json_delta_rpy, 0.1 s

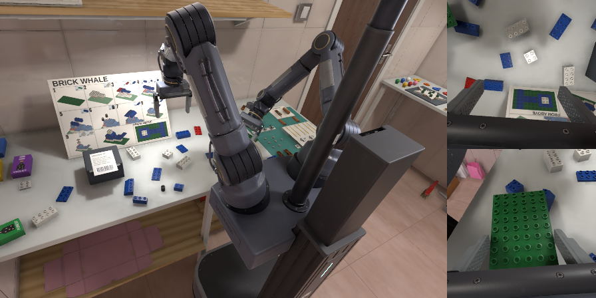R 370 -32 866, -26 67 -70, 93 36 0, 94. L 461 240 1008, 0 0 -100, 0 100 0, 110. Base. Camera -347 538 1551, 64 -44 -63, -47 -87 13

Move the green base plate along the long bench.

{"right": {"position": {"x": -7.3, "y": -1.4, "z": -10.8}, "rotation": {"roll": 0.0, "pitch": 0.0, "yaw": 1.0}, "grip": 0.74}}
